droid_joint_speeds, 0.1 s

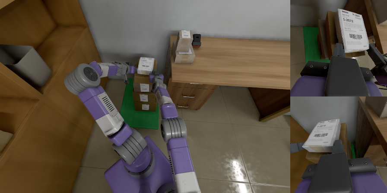R joints -58 94 -12 37 27 -4 -21, 487 505 771, 55 76 -34, 80 -60 -6, 0. L joints 100 29 50 102 -139 -12 104, 393 613 772, 74 18 -65, 44 -86 26, 0. Torso joints 17. Camera 15 53 1443, 35 41 -84, 76 -65 0

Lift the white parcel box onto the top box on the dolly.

[0.05, 0.01, 0.13, 0.05, -0.10, -0.08, -0.04, 1.00, 0.00, 0.08, 0.01, 0.00, 0.01, 0.06, -0.07, 1.00, 0.000]
